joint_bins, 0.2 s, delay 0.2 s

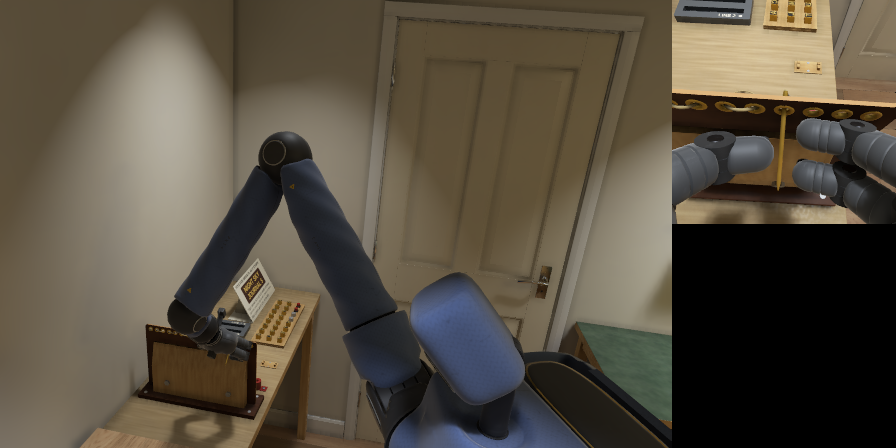R joints -21 141 -23 126 -64 -3 -25, 375 -804 210, -29 -63 -72, -91 42 0, 13, tips 0 -18 158, 15 17 160, -15 17 160. Torso joints 645. Base. Camera 442 475 1073, -26 -91 -33, -97 25 7

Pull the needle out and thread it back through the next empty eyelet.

128 128 128 128 127 128 128 0 128 129 128 128 126 128 128 126 128 128 128 128 128
